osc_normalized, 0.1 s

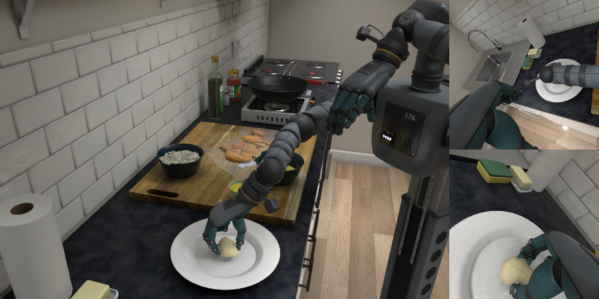R 639 -26 34, 1 -1 -100, 94 -33 1, 35, tips 14 17 125, 24 67 126, 7 67 126, -9 40 65, -21 39 59. L 378 72 348, 0 0 -100, -100 0 0, 96, tips 15 12 123, 21 -106 124, 4 -106 125, -13 -107 122, -28 -104 102. Camera 982 645 655, -41 -80 -43, -89 46 -1

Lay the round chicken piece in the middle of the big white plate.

[-0.001, -0.001, -0.017, 0.000, 0.000, 0.000, 0.59, 0.000, 0.000, 0.000, 0.000, 0.000, 0.000, 0.000, 0.000, 0.000, 0.000, 0.000, 0.000, 0.000, 0.000, 0.000, 0.000, 0.000, 0.000, 0.000, 0.000, 0.000, -1.00, 0.000, 0.000, 0.000, 0.000, 0.000, 0.000, 0.000, 0.000, 0.000, 0.000, 0.000, 0.000, 0.000, 0.000, 0.000]
